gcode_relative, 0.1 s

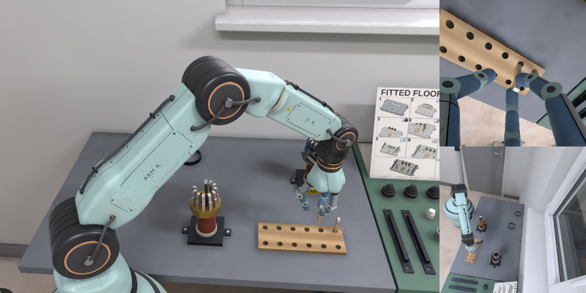R 271 -517 974, 1 0 -100, 0 -100 0, 25, tips 0 -34 146, 13 5 149, -12 6 150. Base. Camera -472 -295 1755, 78 5 -62, 6 -100 -1

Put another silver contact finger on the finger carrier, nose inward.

G91 G1 X1.1 Y17.5 Z11.2 A0.1 B0.2 C1.1 S9.9
